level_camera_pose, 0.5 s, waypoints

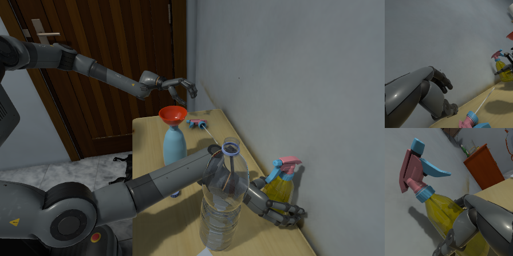R 262 488 340, 95 22 22, 23 1 -97, 96, tips 17 -13 122, 29 104 124, 6 107 125, -18 107 121. L -13 440 795, 64 62 -46, -68 73 3, 36, tips 17 -20 123, 26 -73 125, 6 -73 124, -15 -73 121. Camera 1302, 1 60 80, 100 -1 0
R565622335595522522523501403096t500500500i500500500m500500500r500500500 L497610449564562454432573503036t500500500i500500500m500500500r500500500

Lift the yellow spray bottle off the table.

R565622336595522522523501403079t500515502i499491501m500491500r500491500 L501595436575556465464579550046t500505500i501495500m500495500r500495500
